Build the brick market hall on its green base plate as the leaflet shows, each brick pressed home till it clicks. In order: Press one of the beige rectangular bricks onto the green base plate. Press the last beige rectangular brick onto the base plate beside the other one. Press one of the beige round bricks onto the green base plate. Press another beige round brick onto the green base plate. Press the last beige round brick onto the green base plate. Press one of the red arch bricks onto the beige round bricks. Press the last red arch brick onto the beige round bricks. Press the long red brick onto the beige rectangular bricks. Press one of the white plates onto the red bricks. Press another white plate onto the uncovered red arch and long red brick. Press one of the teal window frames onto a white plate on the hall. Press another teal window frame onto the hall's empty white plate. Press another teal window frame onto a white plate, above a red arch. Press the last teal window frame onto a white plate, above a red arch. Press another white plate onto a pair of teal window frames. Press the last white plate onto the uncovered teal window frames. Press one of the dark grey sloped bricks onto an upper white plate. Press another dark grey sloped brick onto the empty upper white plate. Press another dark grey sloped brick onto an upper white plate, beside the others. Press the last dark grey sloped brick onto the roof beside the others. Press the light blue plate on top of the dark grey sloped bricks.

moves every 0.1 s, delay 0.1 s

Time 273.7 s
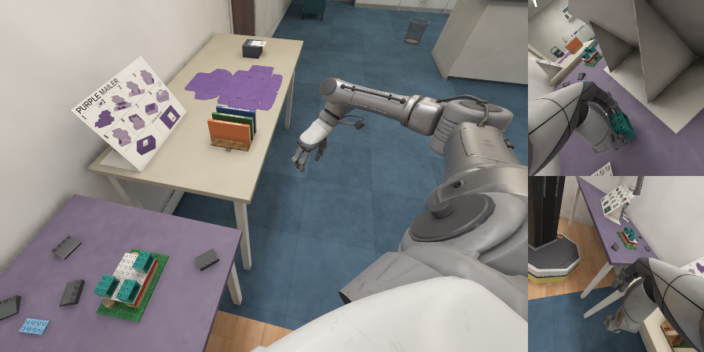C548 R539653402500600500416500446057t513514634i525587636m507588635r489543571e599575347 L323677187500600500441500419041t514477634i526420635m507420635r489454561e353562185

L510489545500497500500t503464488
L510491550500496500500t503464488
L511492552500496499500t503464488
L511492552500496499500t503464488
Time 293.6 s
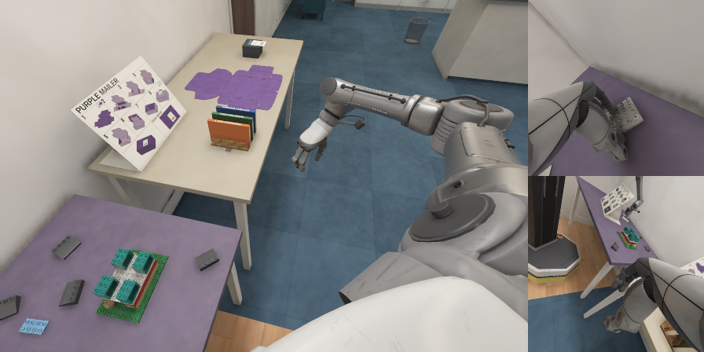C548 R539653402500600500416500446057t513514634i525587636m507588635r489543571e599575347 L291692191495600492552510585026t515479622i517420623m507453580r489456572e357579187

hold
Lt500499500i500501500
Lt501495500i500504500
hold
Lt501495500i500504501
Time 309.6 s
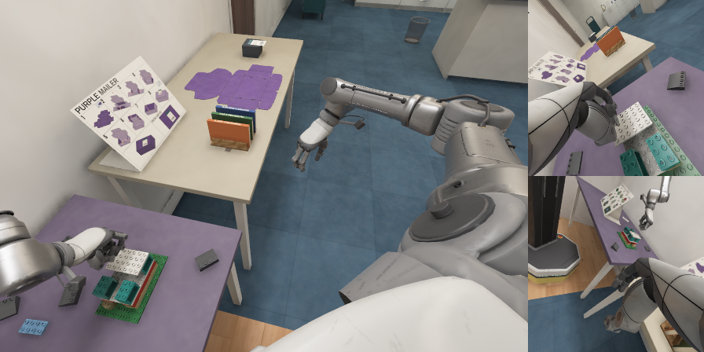C548 R539653401500600500416500446057t513514634i525587636m507588635r489543571e599575346 L402659319500600500481500402000t525435593i524439607m505456569r489460563e356551243

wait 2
Lt499500510i499512476
Lt497509520i499513494m501500502
Lt491535535i499500522m501499506r500499503
Lt486567537i498466531m501498508r500499505
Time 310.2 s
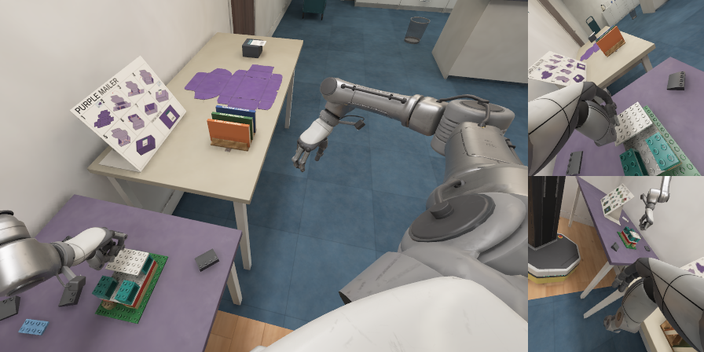C548 R539653401500600500416500446057t513514634i525587636m507588635r489543571e599575346 L402659319500600500481500402000t524436597i523439611m506456570r489460563e356551243

Lt485576526i496445518m501499506r500498506
Lt490557507i497453503m500498506r500498505
Lt496524498i495477495m500498504
Lt499506500r500499502
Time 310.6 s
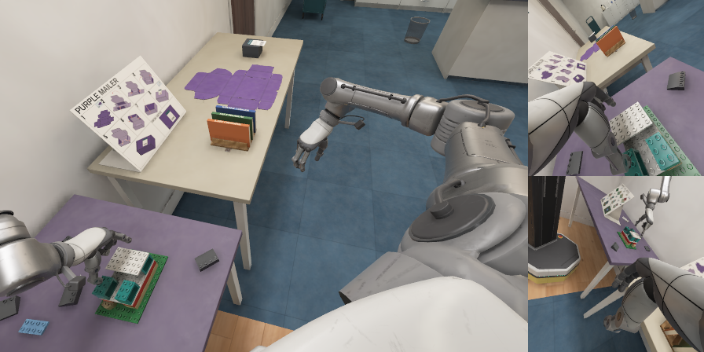C548 R539653401500600500416500446057t513514634i525587636m507588635r489543571e599575346 L402659319500600500481500402073t509510630i520389635m507454578r489457570e356551243

Lt500500501
Lt500498502i499500500
L500498498
L499495498500499500500i500501500
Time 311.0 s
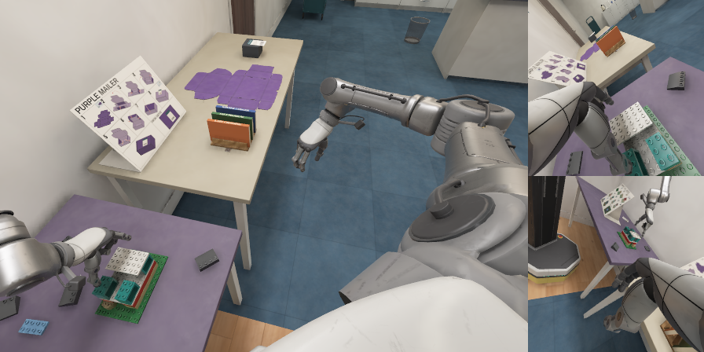C548 R539653401500600500416500446057t513514634i525587636m507588635r489543571e599575346 L402659319500600500481500402077t509512631i517386634m507453580r489457571e356551243

L495492493501497500500t500499501
L491489487501495500500t501495501i500501500
L484488478501491501500t502489501i500504501
L477488469500487502500t502487501i499508502
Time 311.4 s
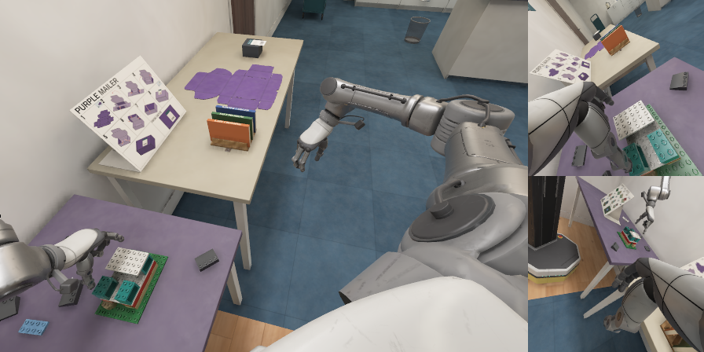C548 R539653401500600500416499446057t513514634i525587636m507588635r489543571e599575346 L399655315499600501487501401073t509509633i517387634m507453580r489457571e354550238

L472489463500484502500t502487501i499511501
L469490461501482502500t502488498i499511501
L468490460501482502500t502488494i500511499
L468490459500482502500t503489491i500510496e497490459
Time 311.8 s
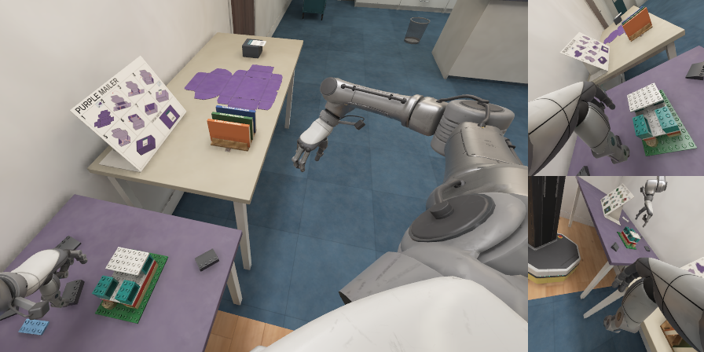C548 R539653402500600500416499446057t513514634i525587636m507588635r489543571e599575347 L387651300496600501512502401049t512492633i516400636m507453580r489457571e350550219

L468490460500482502500t502490491i500511493e499489462
L468491460500482503500t501496495i500510490e502490465
L468491459499482503500t501498497i501510492e503487464
L469490460499481502500i500504495e505488468
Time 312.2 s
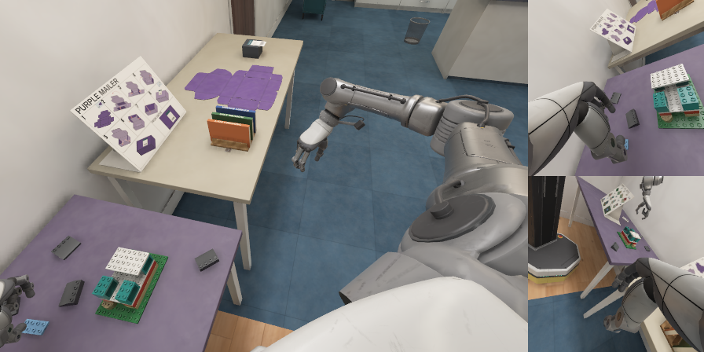C548 R539653402500600500416500446057t513514634i525587636m507588635r489543571e599574347 L372646283493600500538503407031t514481623i516415627m507453580r489457571e350544200

L468489460499481503500t500499499i500503498e506486471
L468491460499482503500e507486471
L468490460499482502500t500498500e508484472
L468491460499482502500t499501502i500501500
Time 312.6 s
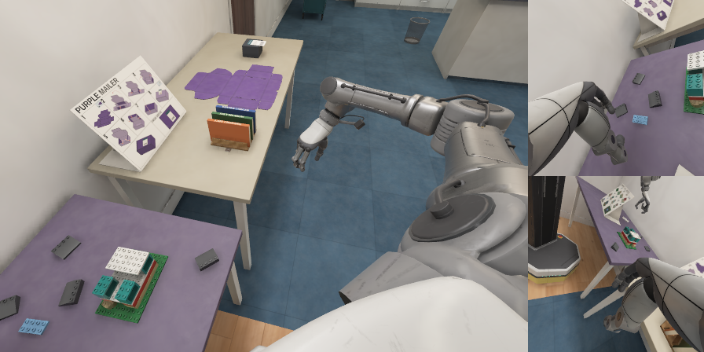C548 R539653402500600500416500446057t513514634i525587636m507588635r489543571e599575347 L358642266490599497562504421029t515481622i517419623m507453580r489457571e353539185

L468490461499482503500t500497501i501505499m500500499r500500499
L468490460498482503500t500499500i500501500m500501500r499500500
L468490460498482502500t500497499i500502500m500500499r499500500
L468490460498481502500t500502499i500498500m500500501r500500501
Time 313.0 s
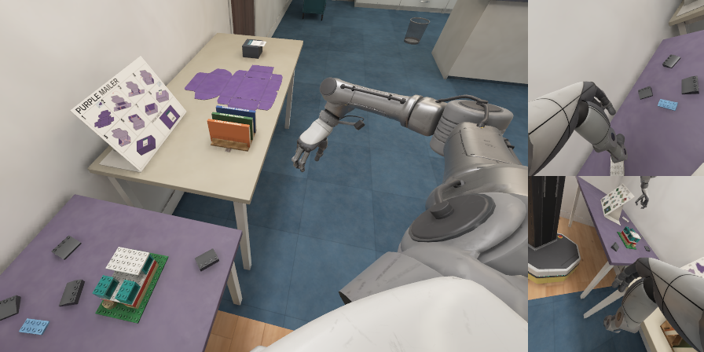C548 R539653402500600500416500446057t513514634i525587636m507588635r489543571e599575347 L344638249488599492580505441026t515479623i517422623m507453580r489457571e357532174

L467490461498481502500i500499500
L468490461498482502500t500499500i500498500
L468490461498482502500
L469492461498482502500
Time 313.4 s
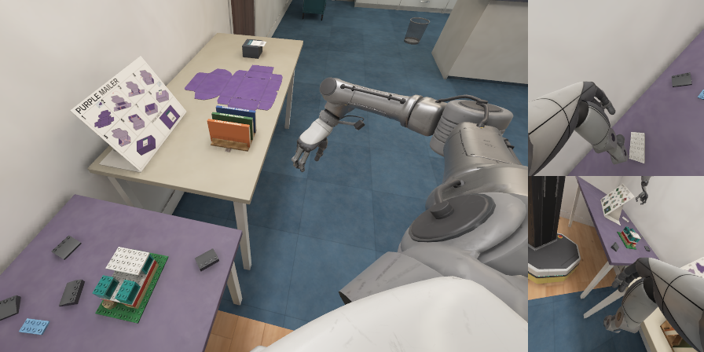C548 R539653402500600500416500446057t513514634i525587636m507588635r489543571e599575347 L330634232489599487593506465027t515480622i517420623m507453581r489457572e362527166

L472499466498482501500
L478509473498482501500
L485524483497482501500
L492537491497482501500
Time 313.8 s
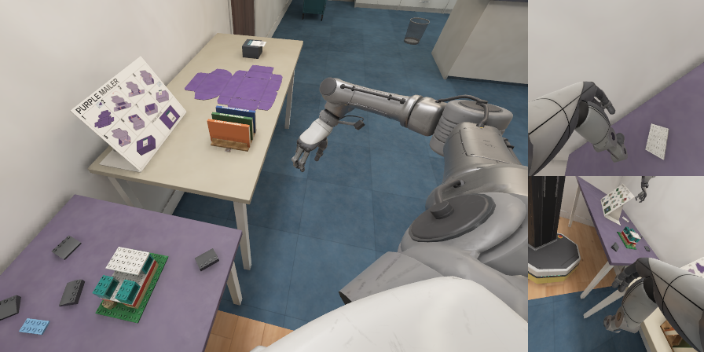C548 R539653402500600500416500446057t513514634i525587636m507588635r489543571e598575347 L319636219492598482599507491026t515478622i517420623m507453581r489457572e363526164

L496546497497482501500e478534536
L499550499497482501500
L500550501497482502500
L502552500497482501500
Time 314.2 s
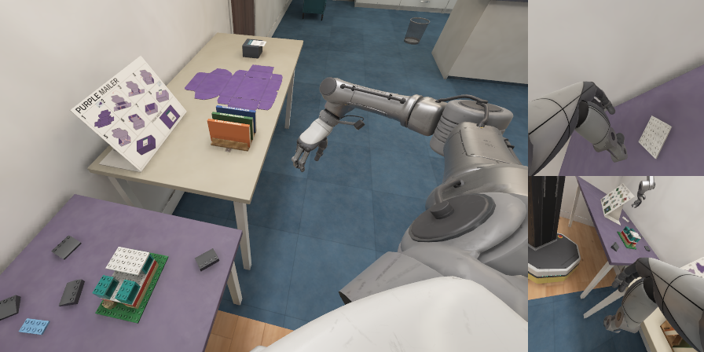C548 R539653402500600500416500446057t513514634i525587636m507588635r489543571e599575347 L317656217497597476598507518026t515478622i517420623m507453581r489457572e356539177

L501550500498482500500
L501547500498482500500
L501539501498484501500
L500529501498486501500
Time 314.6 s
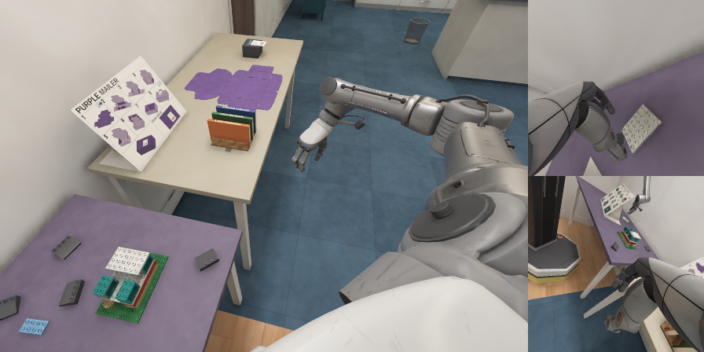C548 R539653402500600500416500446057t513514634i525587636m507588635r489543571e599575347 L318677217504596473589509544026t515478622i517420623m507453581r489457572e352558191

L500518500499490500500
L501509499499494500500
L501503499
L500500499500499500500
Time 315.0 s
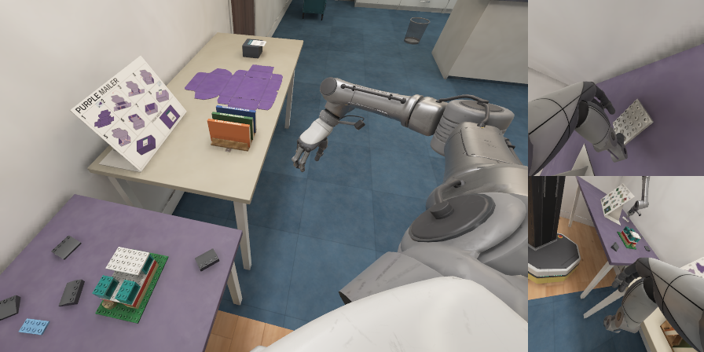C548 R539653402500600500416500446057t513514634i525587636m507588635r489543571e599575347 L318684217507596471583510555026t515478622i517420623m507453581r489457572e352568197

L500499499
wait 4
L501499500
hold
L500499500
hold
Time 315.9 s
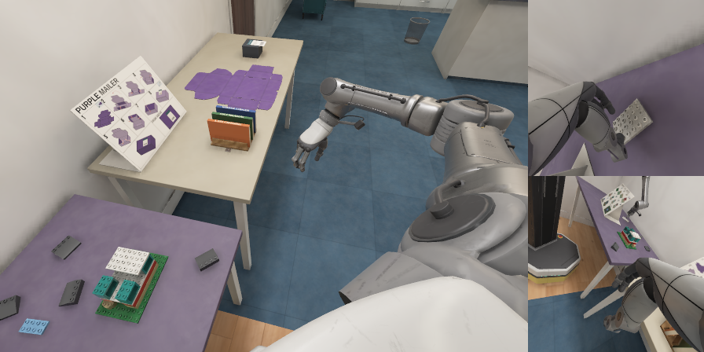C548 R539653402500600500416500446057t513514634i525587636m507588635r489543571e599575347 L318684217508596472583510555026t515478622i517420623m507453581r489457572e352568197

hold
L500503500
L500507500
L500512500501501500500
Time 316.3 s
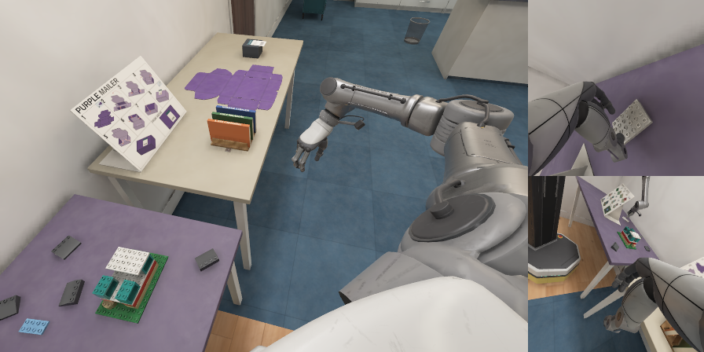C548 R539653402500600500416500446057t513514634i525587636m507588635r489543571e599575347 L318685217508596472583510555026t515478622i517420623m507453581r489457572e352568198

L500514500
L501513500
L500510499
L501506499
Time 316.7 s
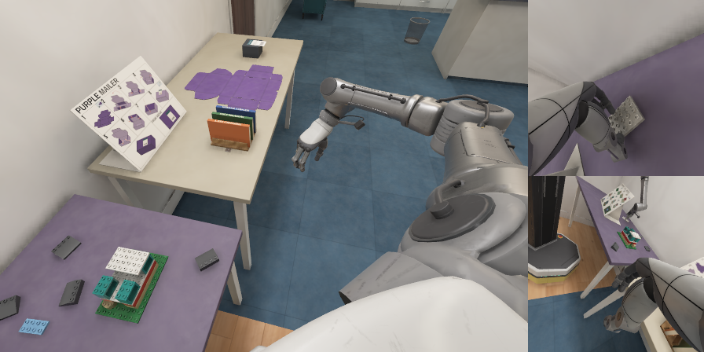C548 R539653402500600500416500446057t513514634i525587636m507588635r489543571e599575347 L317690217508596472583509555026t515478622i517420623m507453581r489457572e353573199

L501503499
hold
hold
Lt500498500i500501501
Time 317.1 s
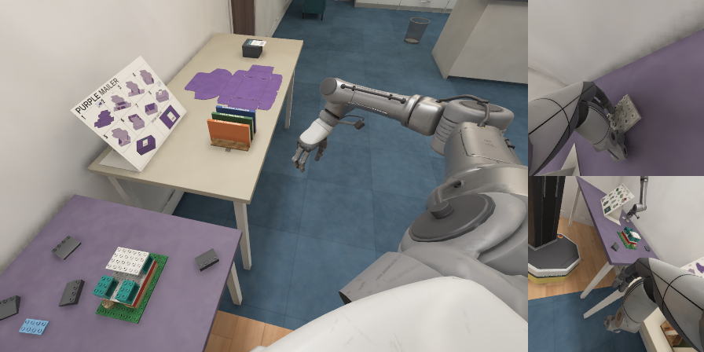C548 R539653402500600500416500446057t513514634i525587636m507588635r489543571e599575347 L317692217507596472583510555026t515478622i517419623m507453581r489457572e353574200

Lt501495500i500504501
hold
Lt501495500i501504501
L501502499t500500499i501505500
Lt500501500
Li501505500
Li501505500
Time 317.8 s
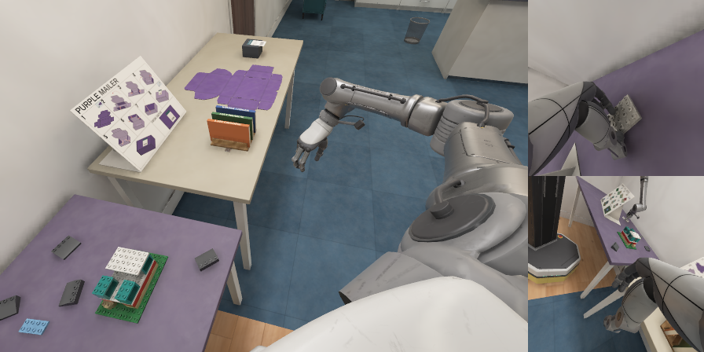C548 R539653402500600500416500446057t513514634i525587636m507588635r489543571e598575347 L317692217507596472583510555022t515476622i517422623m507453581r489457572e353574200

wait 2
Lt500499500i500501500
Lt501495499i501505499m500500498r500500499
Lm500500497r500500497
Lm500500496
Lt500494499i501506499m500500496r500500497
L501501499t500493499i501507499m500500497r500500497
L501500499t500492498i501508498m500500497r500500497
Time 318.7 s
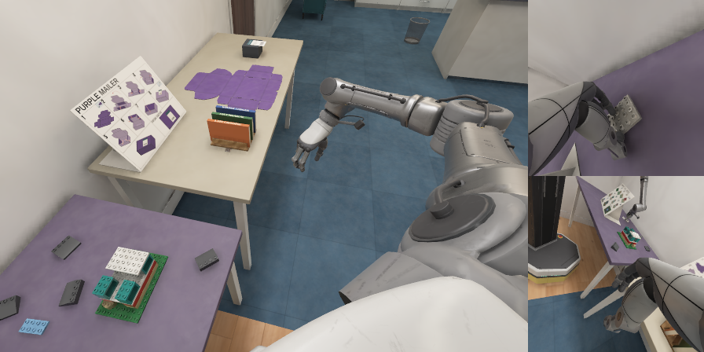C548 R539653402500600500416500446057t513514634i525587636m507588635r489543571e598575347 L317692217507596472583510555022t515476622i517423623m507453576r489457569e353574200

L501497499t500491498i501509498m500500497r500500497
L501492499
L501484499t500492498i501507498m500500497r500499498
L501475499t500493499i501506499m500499498r500499498
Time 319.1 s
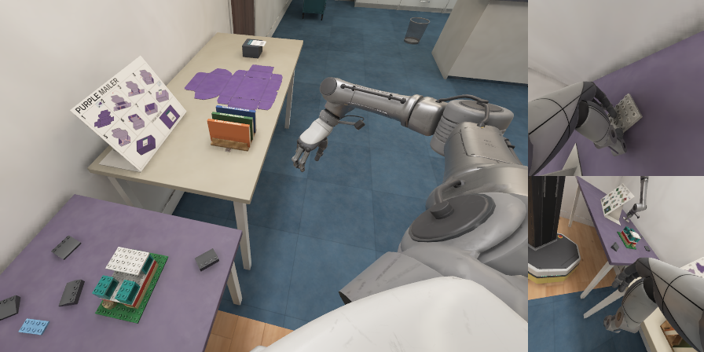C548 R539653402500600500416500446057t513514634i525587636m507588635r489543571e599575347 L317690217507596472583510555011t517469621i518431622m507453573r489457565e353573199

L500467500t499502501i499497502m500500508r500500507
L500475500t500500502i500499503
Lt500499502i500501503
Li500504501r500500502
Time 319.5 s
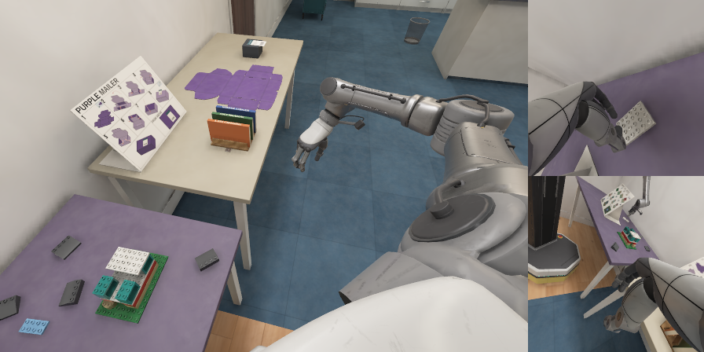C548 R539653402500600500416500446057t513514634i525587636m507588635r489543571e599575347 L317679218507596472583510555008t517467621i518431623m507453578r489457570e352564195

L500500499t501495500i500505500
Lt501495500i501506500
Lt501495500
Lt501495500i501506500
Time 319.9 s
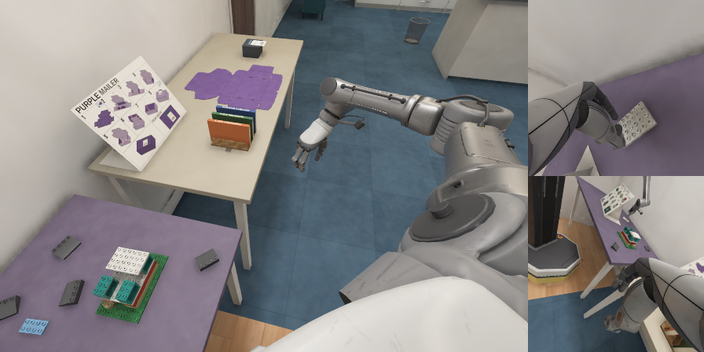C548 R539653402500600500416500446057t513514634i525587636m507588635r489543571e599575347 L317679217507596472583509555001t518462622i519436624m507453580r489457572e352564195

Lt501495500i500506499
Lt501495500
Lt500496499i500504498r500500499
L501499500t500495498i501505497m500500496r500500497e502507494
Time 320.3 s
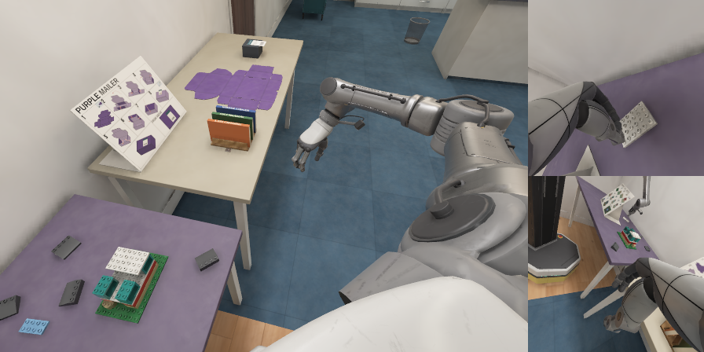C548 R539653402500600500416500446057t513514634i525587636m507588635r489543571e599575347 L317679217507596472583509555000t518456623i519443624m507453580r489457572e352564195

Lt500497498i501504498e504512487
Lt500497499r500500497e505515485
Lm500500497r500500497e506516484
Le507518484
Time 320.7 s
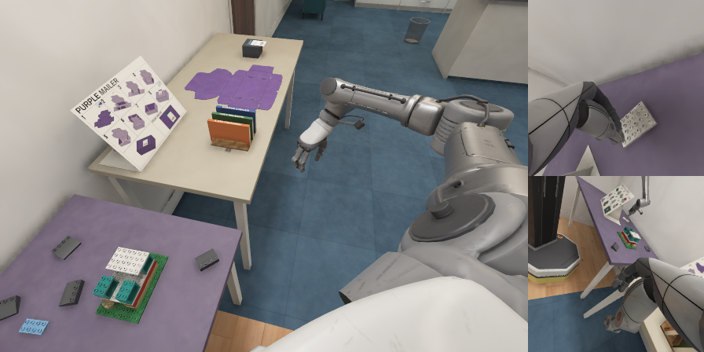C548 R539653402500600500416500446057t513514634i525587636m507588635r489543571e599575347 L317679218507596472583509555000t519456622i520443624m507453576r489456569e353568190

Li500503499m500500498r500499498e507518486
Le508518486
Lt500498499e509519486
Le509519488
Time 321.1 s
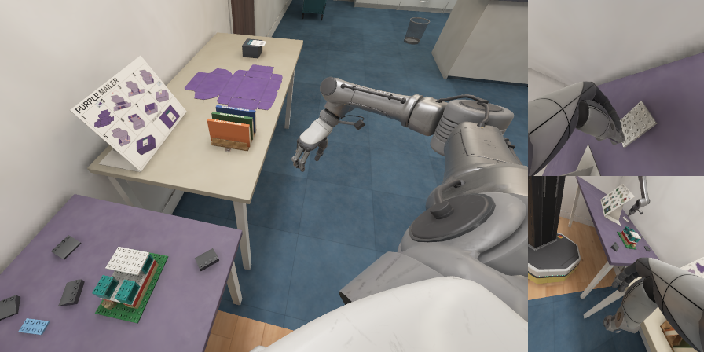C548 R539653402500600500416500446057t513514634i525587636m507588635r489543571e599575347 L318679218508596472583509555000t519456622i519443624m507453574r489456566e356575184

Le508516491
hold
Li500502498
hold
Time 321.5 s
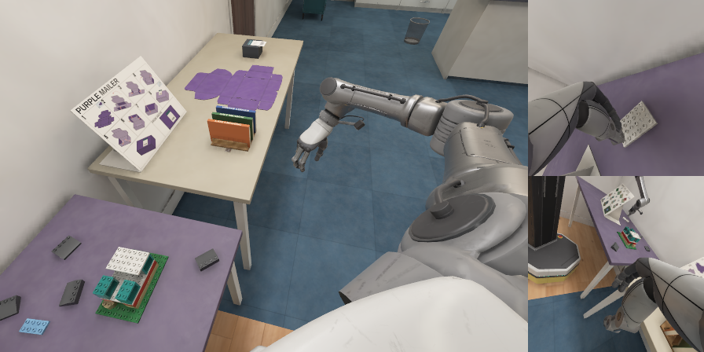C548 R539653402500600500416500446057t513514634i525587636m507588635r489543571e599575347 L317679218508596472583509555000t519456622i519443624m507453574r489456566e359581179

hold
L500497499
L500496499501500501500
L500497499503501502500
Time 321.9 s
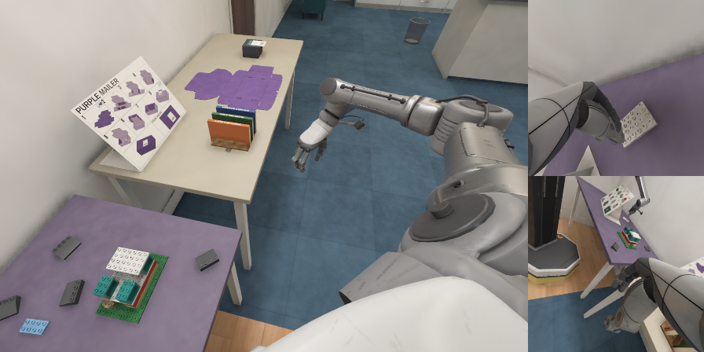C548 R539653402500600500416500446057t513514634i525587636m507588635r489543571e599575347 L317679217507596472583510555000t519456622i520443623m507453574r489456566e359581179

L500500499505501503500t500498499i500502499
L499505498508501505500t499504500i499495500m500500501r500500501
L499509498510502507500t497516501i498484501m500501503r500501504
L500511497511503507500t496522500i497477500m500500506r500501505
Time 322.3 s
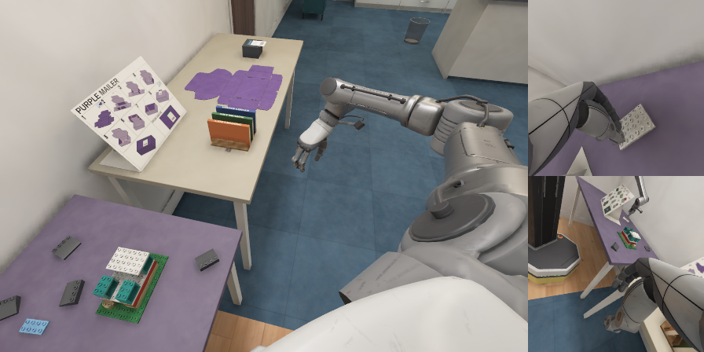C548 R539653402500600500416500446057t513514634i525587636m507588635r489543571e599575347 L317680218501598481583510554000t518458622i519441623m507453574r489456566e360579176

L501510497510502506500t497519500i498481500
L502507498508501505500r500500502
L501503499505501503500r500500501
L500501499
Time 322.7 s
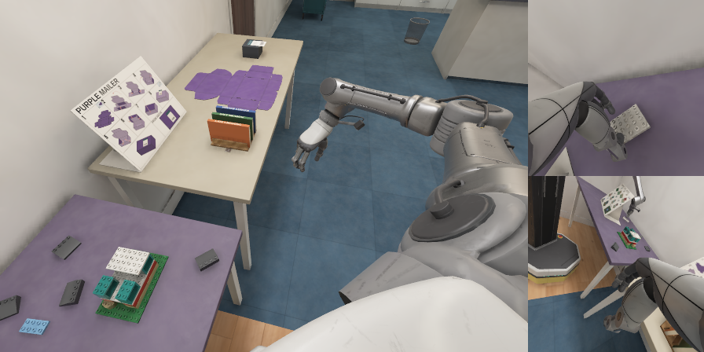C548 R539653402500600500416500446057t513514634i525587636m507588635r489543571e599575347 L316684218493600494584510553026t515478622i517419623m507453580r489456571e361580171

L500500499501500501500
Li500501500
Lt500499500
hold
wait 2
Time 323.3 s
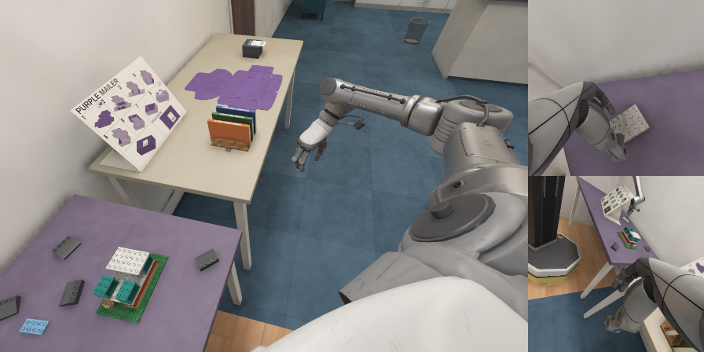C548 R539653402500600500416500446057t513514634i525587636m507588635r489543571e599575347 L316684218491600495584510553026t515478622i517420623m507453580r489457571e362580171

L501503499
L501507499
L501511499
L501514499
L500513499
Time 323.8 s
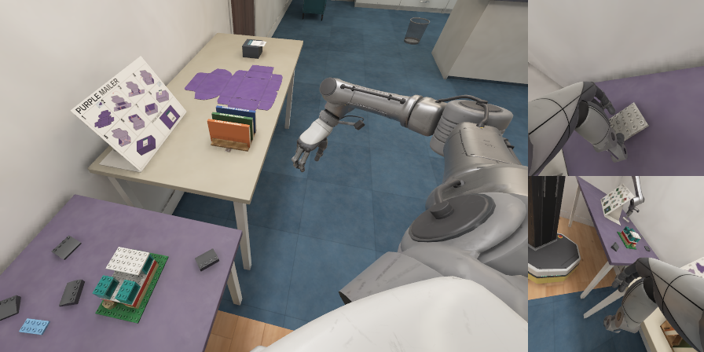C548 R539653402500600500416500446057t513514634i525587636m507588635r489543571e599575347 L316687217492600495584510553026t515478622i517420623m507453580r489457571e362582171

L500510499
L501506499
L501503499500500500500
hold
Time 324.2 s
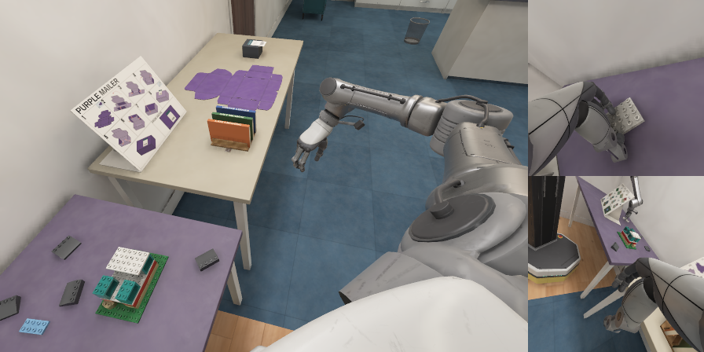C548 R539653402500600500416500446057t513514634i525587636m507588635r489543571e599575347 L316692217492600495584510553026t515478622i517420623m507453580r489457571e363585173

hold
Lt500499500i500501501
Lt501495500i500504501
hold
L501501499500500499500t501495500i501505500
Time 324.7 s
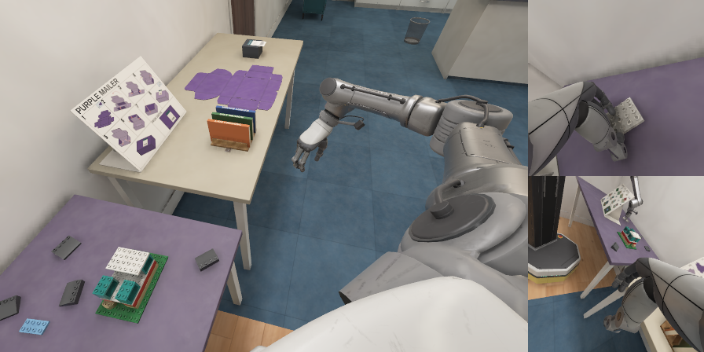C548 R539653402500600500416500446057t513514634i525587636m507588635r489543571e598575347 L316692217491599495584510553023t515476622i517422623m507453580r489457571e363585173

Lt500501500i501505500
Lt500499500i500501500
Lt500495499i500505499m500500499r500500499
Lt501493498i501506498m500500497r500500497
Lt501493498
Lt501492498i501507498m500500496r500500497
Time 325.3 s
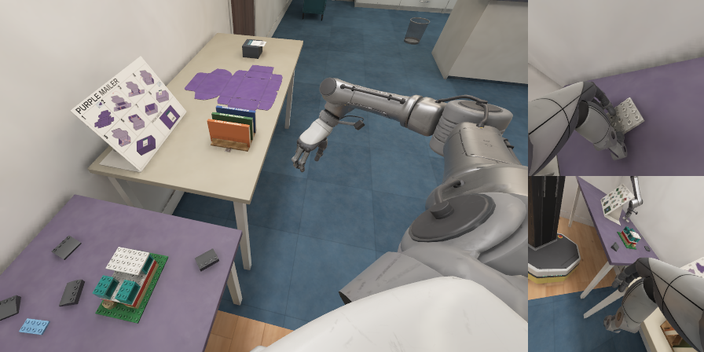C548 R539653402500600500416500446057t513514634i525587636m507588635r489543571e598575347 L316692217492600495584510553022t515476622i517423623m507453578r489456569e363585173

Lt501491498i501508498m500500497r500500497
L501500499t501491498i501509498m500500497r500500497
L501499499t501490498i502510497m500500497r500500497
L501495499t501489498i502511497m500500497r500499497
L500491499t501489498m500500497r500499497
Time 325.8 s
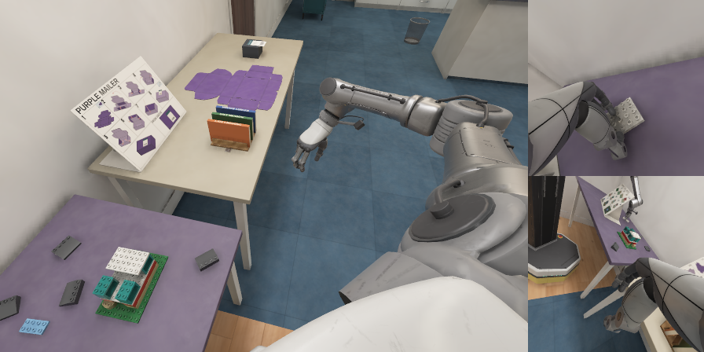C548 R539653402500600500416500446057t513514634i525587636m507588635r489543571e598575347 L316692217492600495584510553021t515475622i517423623m507453574r489456565e363585173

L500484500500501500500t501491498i501508498m500500497
L501477500500503500500t501491498m500500497r500499498
L501468499500506500500t501491498m500499497r500499498
L500461499500510500500t501491498i501509497
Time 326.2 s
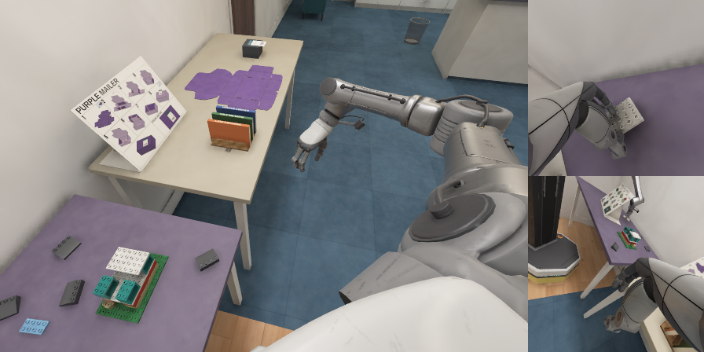C548 R539653402500600500416500446057t513514634i525587636m507588635r489543571e599575347 L316686217492600495585510551020t516475622i518424624m507453570r489455562e362580171

L500453499500514500500t501490498r500499499
L501449499500517500500t501489497i501511496
L501447500500518499500t501488497i501512496
L503449501500518499500t501488497
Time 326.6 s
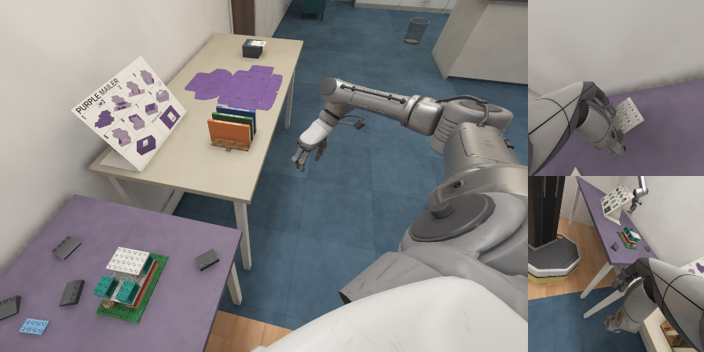C548 R539653402500600500416500446057t513514634i525587636m507588635r489543571e599575347 L316667217490599496594510534021t516475622i518424624m507452568r489454561e360561164

L508456506501518499500t501488497
L514464513501519499500t501488497
L522476522500519500500
L530486529500518500500
